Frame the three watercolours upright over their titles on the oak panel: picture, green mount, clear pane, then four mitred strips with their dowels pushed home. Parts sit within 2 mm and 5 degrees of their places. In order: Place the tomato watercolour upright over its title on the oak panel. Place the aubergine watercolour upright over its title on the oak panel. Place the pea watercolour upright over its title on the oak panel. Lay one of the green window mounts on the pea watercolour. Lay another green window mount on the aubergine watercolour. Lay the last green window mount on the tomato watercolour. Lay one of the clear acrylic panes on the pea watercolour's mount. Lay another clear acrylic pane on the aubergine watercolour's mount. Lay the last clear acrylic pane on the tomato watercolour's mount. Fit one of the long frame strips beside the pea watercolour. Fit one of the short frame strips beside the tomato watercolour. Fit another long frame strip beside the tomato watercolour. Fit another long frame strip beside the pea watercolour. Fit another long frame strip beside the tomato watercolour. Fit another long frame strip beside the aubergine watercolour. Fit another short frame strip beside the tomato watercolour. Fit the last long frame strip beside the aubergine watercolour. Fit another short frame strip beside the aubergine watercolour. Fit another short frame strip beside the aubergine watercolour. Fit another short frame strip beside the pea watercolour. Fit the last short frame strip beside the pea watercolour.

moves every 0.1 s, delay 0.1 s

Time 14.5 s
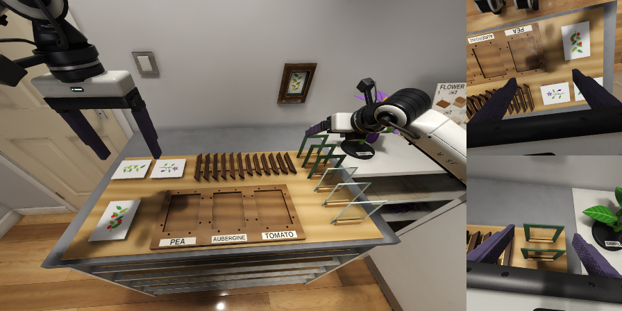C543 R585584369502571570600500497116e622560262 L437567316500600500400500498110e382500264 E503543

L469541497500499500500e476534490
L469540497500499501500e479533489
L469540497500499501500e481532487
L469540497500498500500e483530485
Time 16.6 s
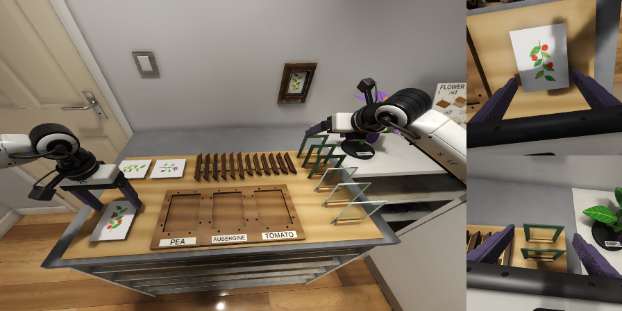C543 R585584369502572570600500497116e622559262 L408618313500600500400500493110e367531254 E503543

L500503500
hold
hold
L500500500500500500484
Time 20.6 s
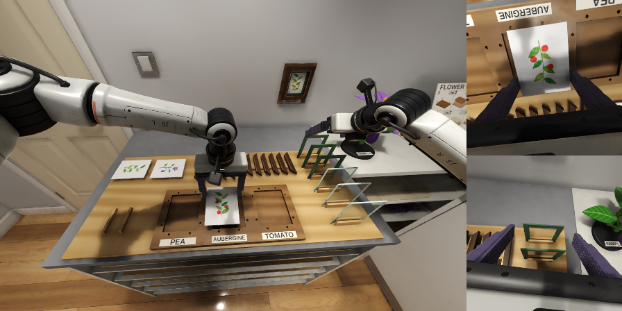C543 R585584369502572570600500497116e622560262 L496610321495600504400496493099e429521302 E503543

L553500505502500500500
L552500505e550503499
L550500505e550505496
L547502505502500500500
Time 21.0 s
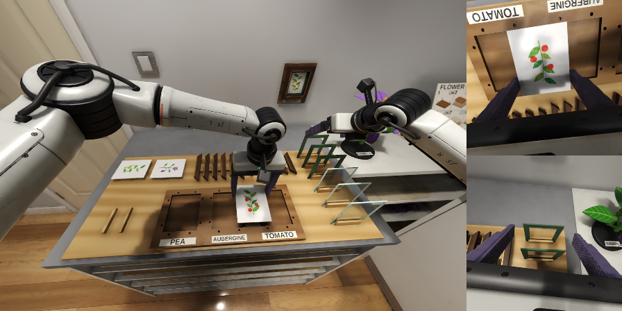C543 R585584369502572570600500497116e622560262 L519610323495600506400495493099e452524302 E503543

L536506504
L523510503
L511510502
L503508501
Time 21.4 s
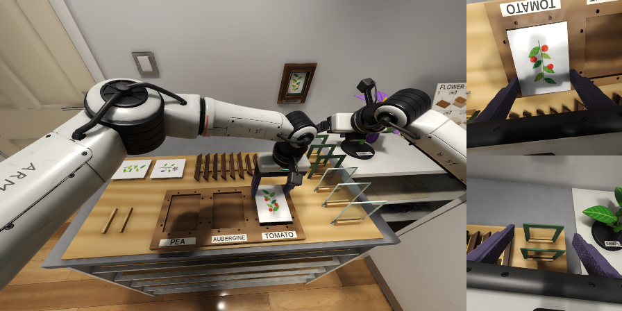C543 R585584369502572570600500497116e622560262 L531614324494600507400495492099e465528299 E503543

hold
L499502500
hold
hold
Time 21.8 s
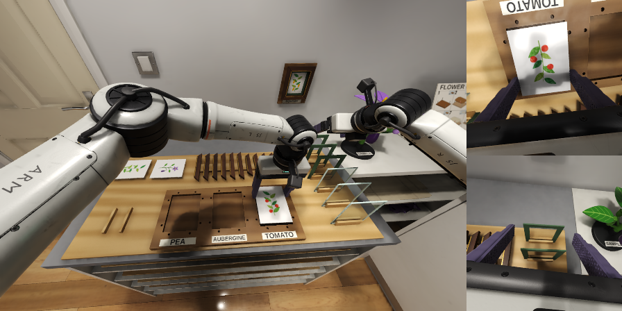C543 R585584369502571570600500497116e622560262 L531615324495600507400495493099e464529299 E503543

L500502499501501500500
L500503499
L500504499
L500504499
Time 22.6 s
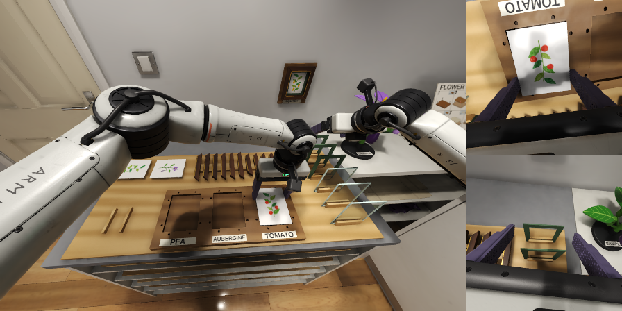C543 R585584369502571570600500497116e622560262 L531617323495600508400495493099e465530299 E503543

L501501500501500499500
L500502500501500498500
L499502499501500497500
L500502499501500497500
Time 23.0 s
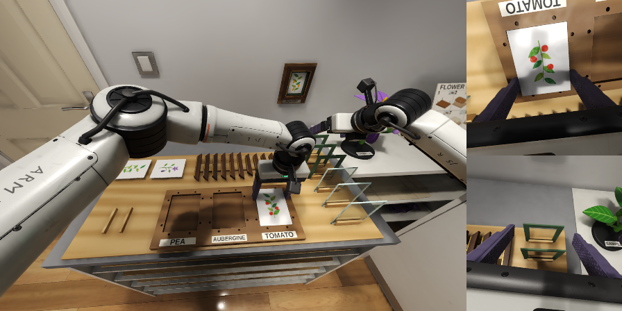C543 R585584369502571570600500497116e622560262 L531618323497600509400498493099e463530300 E503543

L500501500501500498500
L500501500
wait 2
L500500500500500500511
hold
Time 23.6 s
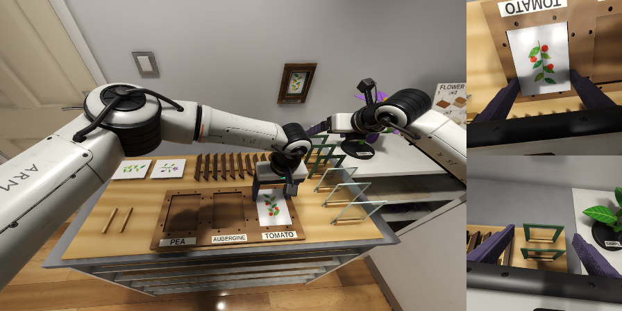C543 R585584369502571570600500497116e622560262 L531618323499599510400500493099e462529300 E503543

hold
hold
hold
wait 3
L500495500
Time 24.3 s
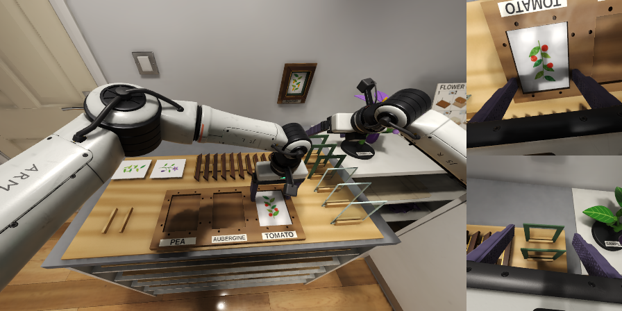C543 R585584369502571570600500497116e622560262 L531618323499599510400500493110e462529300 E503543

L499489500
L496481501500499500500
L491477503500496500500
L478481507499491499500
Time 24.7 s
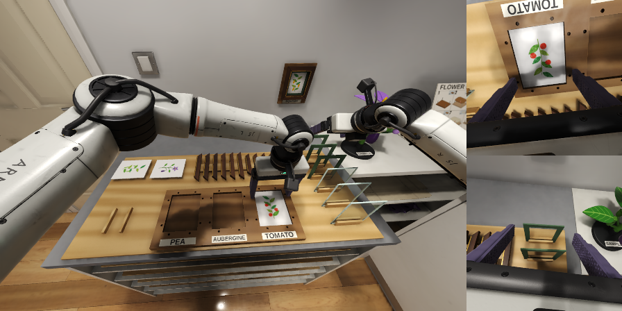C543 R585584369502571570600500497116e622560262 L529611324499599511400500491110e459525301 E503543

L465489511499485498500
L456495515499481498500
L451499516498480498500
L450500516498479498500
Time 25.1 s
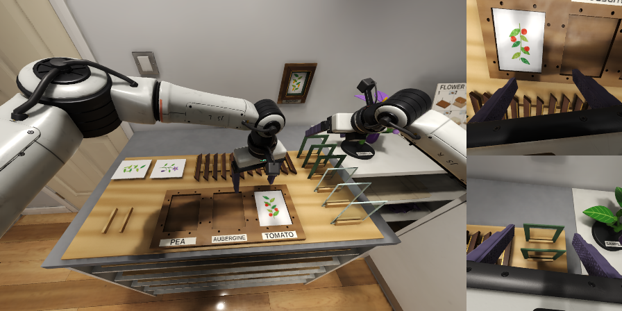C543 R585584369502571570600500497116e622560262 L511608330500600509406503465110e442522303 E503543

L449500517498479499500
L449499517498479499500e461496495
L449499516498479499500e463496493
L450500516499479499500e465498492
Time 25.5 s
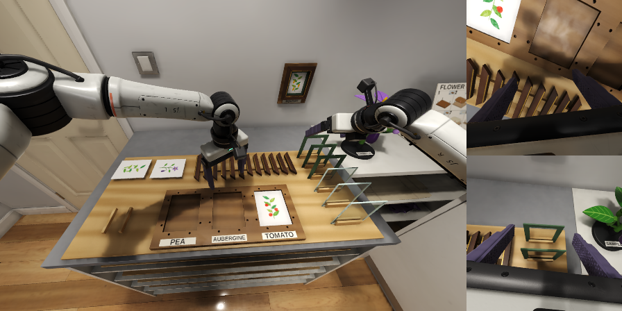C543 R585584369502571570600500497116e622559262 L489607337500600506423504437110e423520301 E503543

L450500516499479499500e467500491
L449500517498479499500e469501490
L449500517498479499500
L450500516499479500500
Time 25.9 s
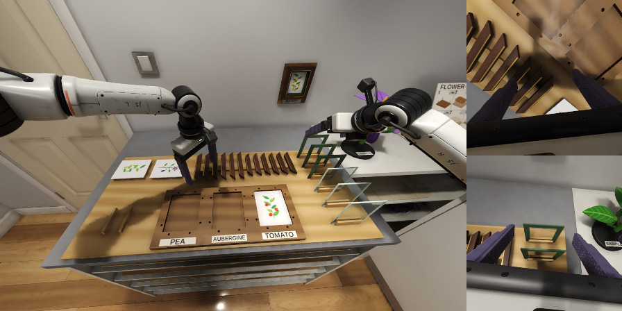C543 R585583369502571570600500497116e622559262 L466607344501600504447504415110e409521296 E503543

L450500516499479500500
L450499517499479500500
L449500517498479500500
L450500517499479500500
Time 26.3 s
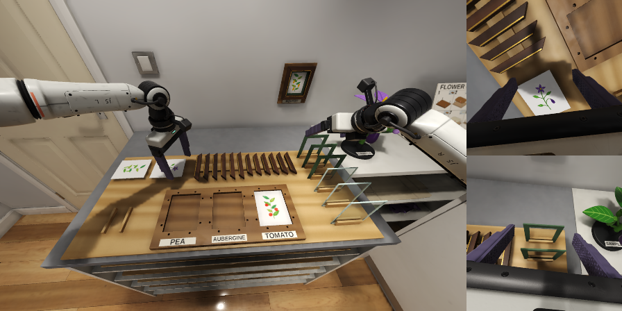C543 R585583369502571570600500497116e622559262 L444607352500600502478502403110e400523292 E503543

L452501515499480500500
L461504513499484500500e494502496
L472507510499488500500
L485507506500493500500
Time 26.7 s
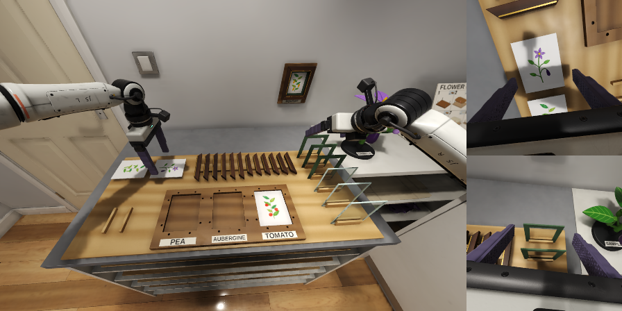C543 R585584369502571570600500497116e622560262 L427609358501600500503500400110e397525290 E503543

L494508502
hold
L500501500
hold
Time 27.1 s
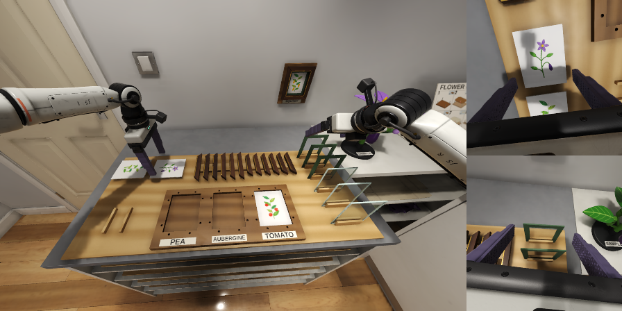C543 R585584369502571570600500497116e622560262 L425611358501600500505500400110e396526290 E503543

hold
L500505500500500501500
L500511500
L501517500
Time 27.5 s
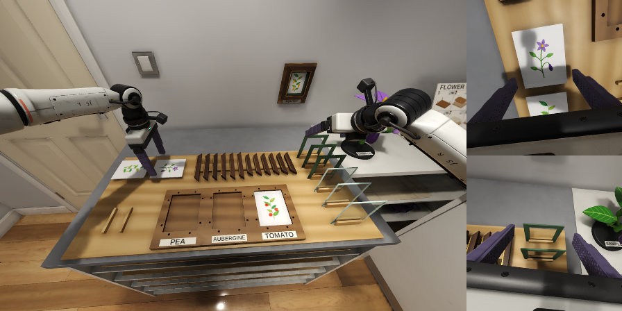C543 R585584369502571570600500497116e622560262 L425613358500600500505500400110e397527291 E503543

L501520500
L500515500
L500508500
L500503501
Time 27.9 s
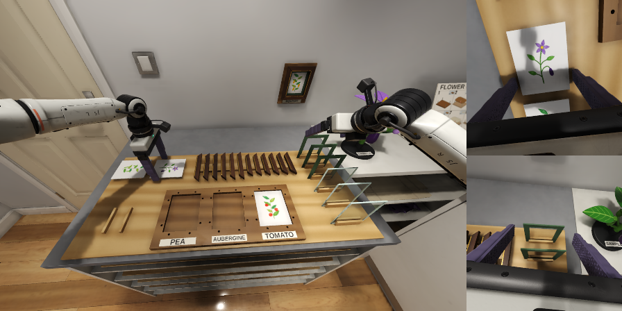C543 R585584369502571570600500497116e622560262 L425619358500600500505500400110e397530291 E503543

L500501500500499501500
hold
L500499500500500500484
hold
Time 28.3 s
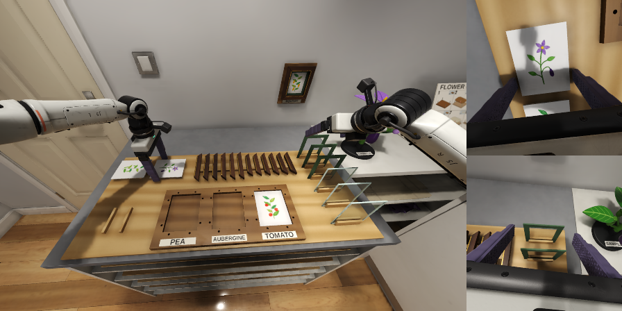C543 R585584369502571570600500497116e622560262 L425620358499600500506500400110e398530292 E503543

hold
hold
hold
hold
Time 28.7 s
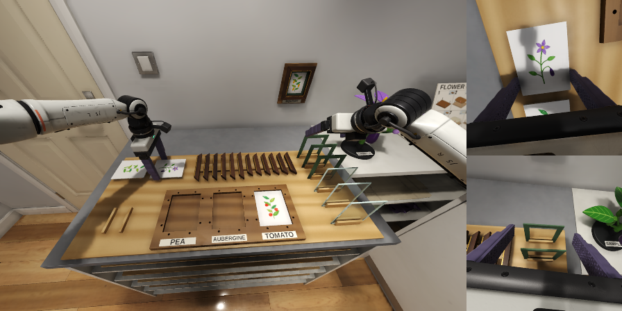C543 R585584369502571570600500497116e622560262 L425619358500600500506500400099e398530292 E503543

hold
L500500500500500500493
L500500500500500500504
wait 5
L500495500
L501489499
L505483496500497500500
L512481491500492500500
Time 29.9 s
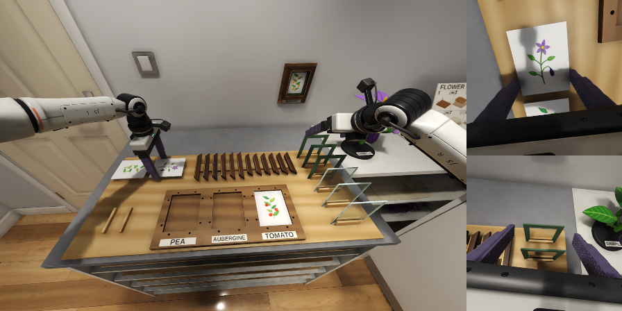C543 R585584369502571570600500497116e622560262 L425616358499600500506500400099e397528291 E503543

L523485483499485501500
L533491475499479501500
L540496470499475500500e505487501
L542499468498473500500e508487502
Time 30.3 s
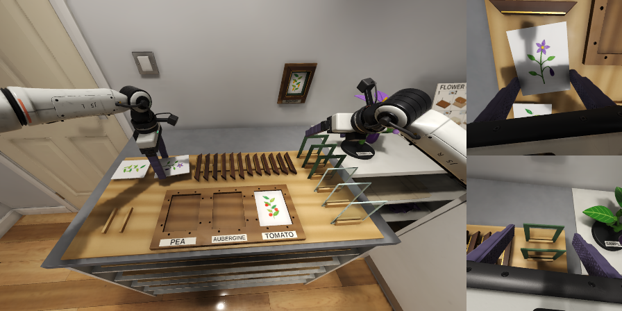C543 R585584369502572570600500497116e622560262 L437611349498600500531500405099e397522290 E503543

L543500467498472500500
L543500468499472501500
L543499468499472501500
L543499468498472501500
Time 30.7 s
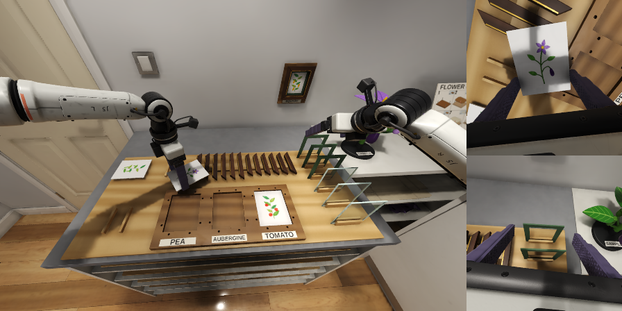C543 R585584369502572570600500497116e622560262 L456610335497600498567500426099e404517293 E503543

L543499468499473501500
L543499468499473501500e527488508
L543499467499472502500
L542500468499472502500
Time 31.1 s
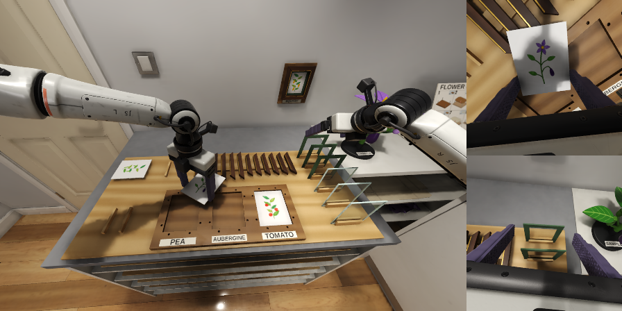C543 R585584369502572570600500497116e622560262 L475610321497600495592501460099e416513296 E503543

L541501469500473502500
L538502471500475502500
L529506478499481501500
L519510486499487500500
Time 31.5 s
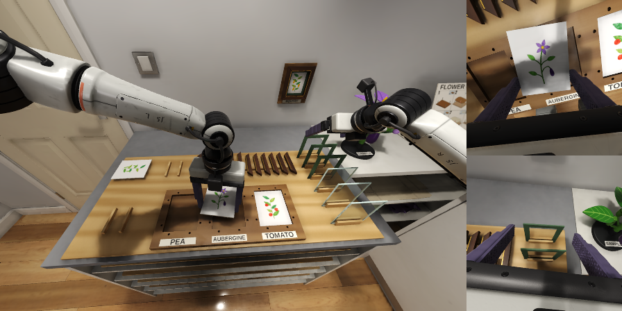C543 R585584369502572570600500497116e622560262 L492611307495600493600505497099e430510299 E503543

L510510493
L503508498500498500500
hold
hold
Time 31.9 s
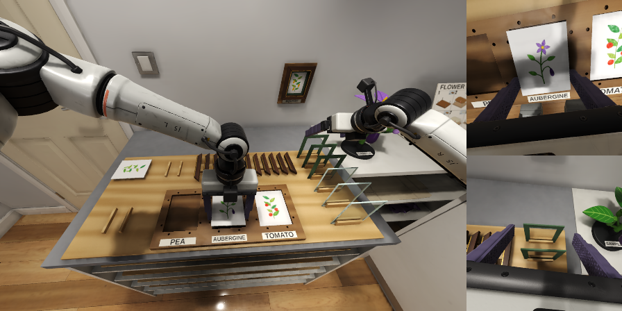C543 R585583369502571570600500497116e622560262 L496615305495600492600505506099e433512300 E503543

hold
L500503501
L500506501501501500500
L500506501
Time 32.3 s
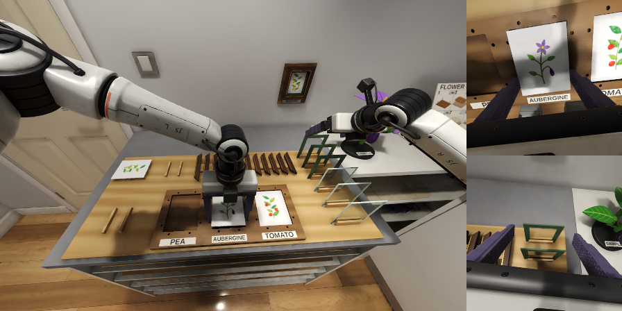C543 R585584369502571570600500497116e622560262 L496616305496600493600505506099e434513300 E503543

L499504500
L500502500
hold
L502500501
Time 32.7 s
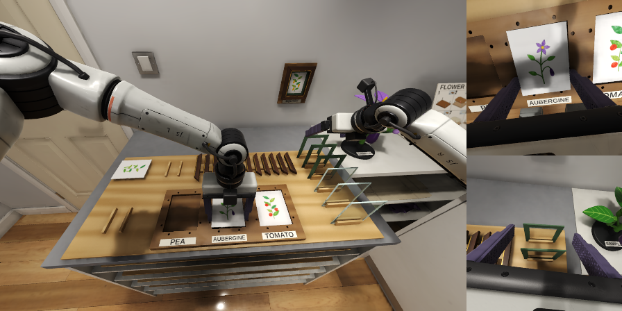C543 R585584369502571570600500497116e622560262 L496617305496600493600505505099e434513300 E503543

hold
L501501501499500499500
L500502501499500497500
L500502501499500496500
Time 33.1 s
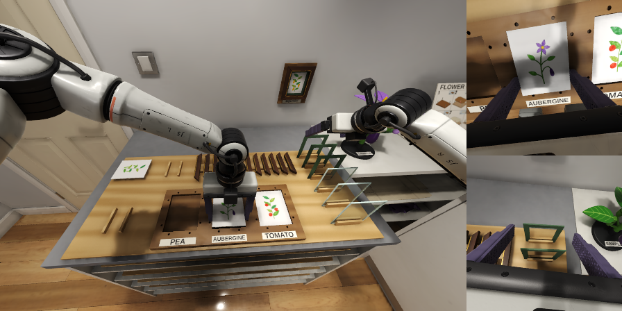C543 R585584369502571570600500497116e622560262 L496618305497600492600503505099e433514300 E503543

L500503501499500497500
hold
hold
L499501501500500500511
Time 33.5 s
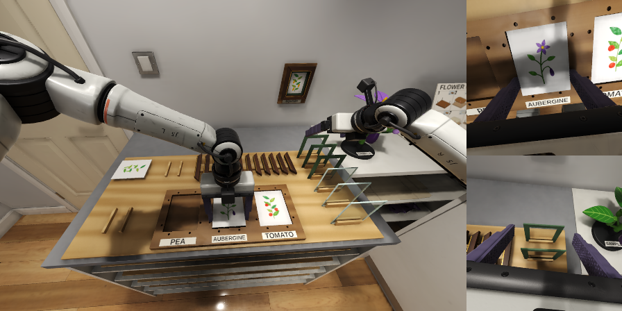C543 R585583369502571570600500497116e622560262 L496618305500600491600500506099e431515301 E503543

hold
hold
hold
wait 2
L500496500
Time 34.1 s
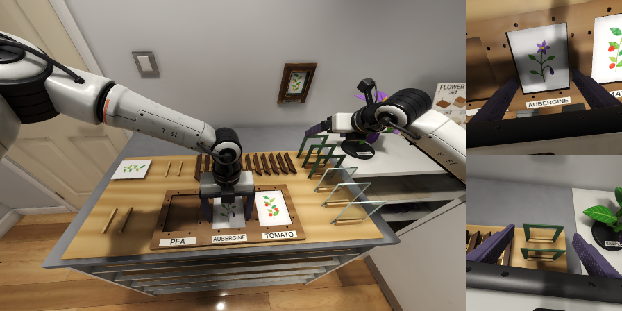C543 R585584369502571570600500497116e622560262 L496618306500600491600500506110e431515300 E503543

L499490500
L497482501500501500500
L492478503501504499500e490486494
L481481509501508499500
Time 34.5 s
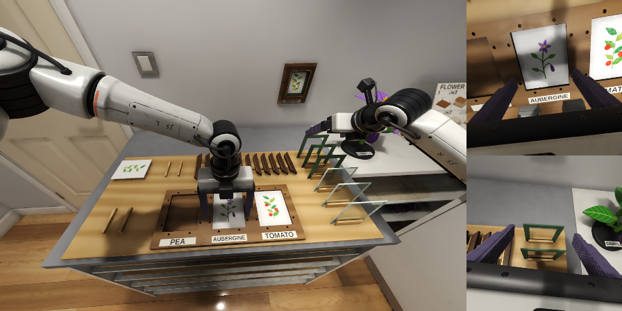C543 R585584369502571570600500497116e622560262 L494611306501600492600500503110e428511299 E503543

L470488515501512499500
L461494519500516499500
L455498521501519499500
L453500522501519499500
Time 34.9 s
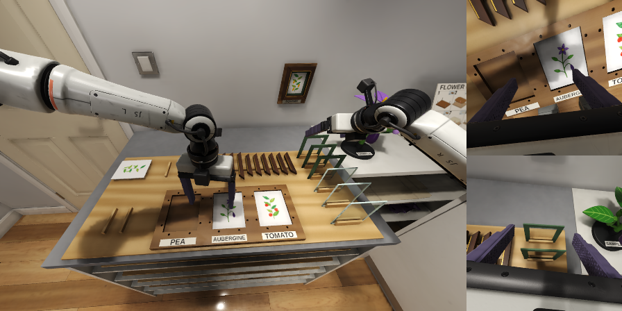C543 R585584369502571570600500497116e622560262 L478608314501600493598498480110e412512295 E503543

L453500522501519499500
L453500522501520500500
L453500522502520500500e473505485
L453500522502520500500e475505485
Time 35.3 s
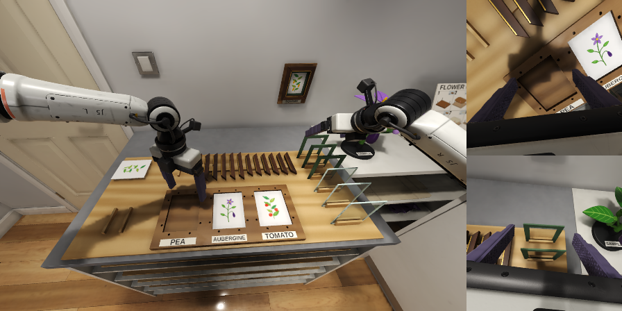C543 R585584369502571570600500497116e622560262 L457608324500600494588497452110e398515288 E503543

L453499523502520499500e476508485
L453499523501520500500e480508487
L453500522501520500500e484506488
L454500522502520500500e486506489
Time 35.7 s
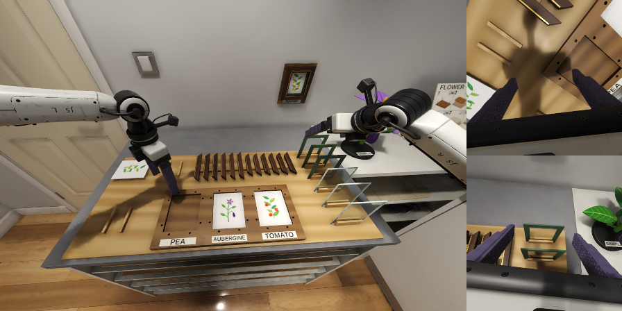C543 R585584369502571570600500497116e622560262 L436607334501600496569497428110e389518282 E503543

L453499522502519500500
L453499523501520500500
L453500523501520500500
L453500523502520501500
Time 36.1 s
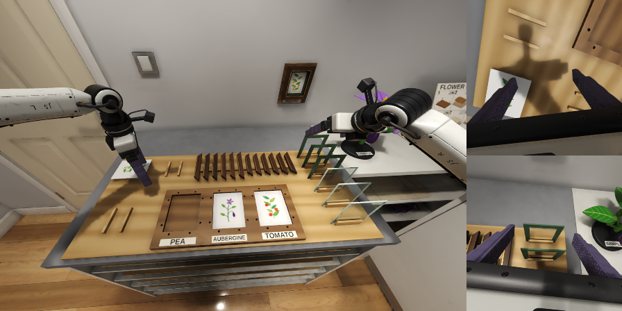C543 R585583369502571570600500497116e622559262 L415607344501600497545497411110e384522279 E503543

L454500523502520501500
L454500522502519501500
L456501521502518500500
L465504517501515500500
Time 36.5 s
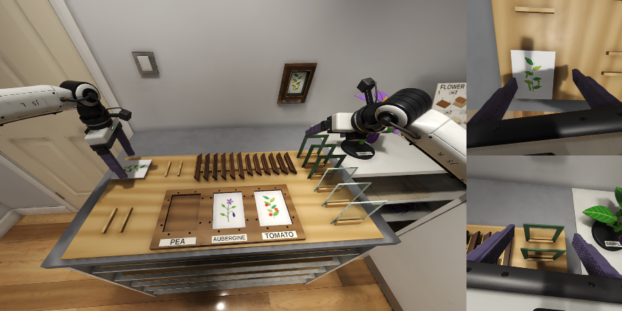C543 R585583369502571570600500497116e622559262 L395607353501600500518500402110e384526280 E503543

L475507512501512501500
L487508507
L495507503501502501500
L499504501
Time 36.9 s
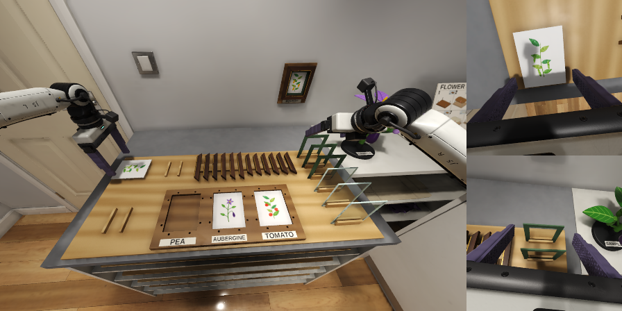C543 R585583369502571570600500497116e622559262 L388610357500600501506501400110e386529282 E503543

hold
hold
L500505500
L500512500
